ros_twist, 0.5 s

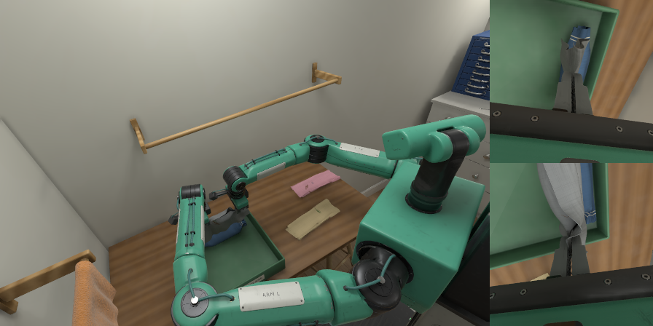R 613 193 965, 20 -6 -98, 93 -30 21, 3. L 663 345 973, 20 -6 -98, 93 -31 21, 2. Base. Camera 29 605 1730, 61 -52 -60, -71 -69 -13

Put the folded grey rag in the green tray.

right_twist: {linear: {x: 0.004, y: 0.008, z: -0.053}, angular: {x: 0.01, y: 0.05, z: 0.00}}
right_gripper: {position: 0.000}
left_twist: {linear: {x: 0.009, y: 0.017, z: -0.054}, angular: {x: 0.01, y: 0.03, z: 0.00}}
left_gripper: {position: 0.000}
cmd_vel: {linear: {x: 0.000, y: 0.000}, angular: {z: 0.000}}
